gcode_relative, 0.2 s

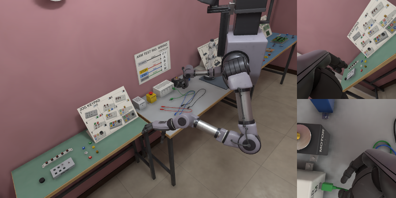R 440 -458 71, 77 20 -61, -50 -40 -77, 3, tips 15 34 123, 22 60 124, 5 44 73, -11 40 65, -27 38 59. L 442 383 263, 43 27 -86, -89 26 -37, 96, tips 15 12 123, 26 -105 124, 5 -106 125, -16 -106 122, -40 -102 103. Base. Camera 161 1093 1067, 30 -76 -58, -95 -28 -12

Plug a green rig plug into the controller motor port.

T1 G91 G1 X8.4 Y-6.3 Z-7.3 A2.3 B-1.0 C-5.1 S4.5
T1 M100 (thumb) 0.0 1.4 -0.1
T1 M100 (index) -0.4 0.1 -0.2
T1 M100 (middle) 0.0 0.0 0.1
T1 M100 (ring) 0.0 0.1 0.4
T1 M100 (little) 0.0 0.0 -0.3
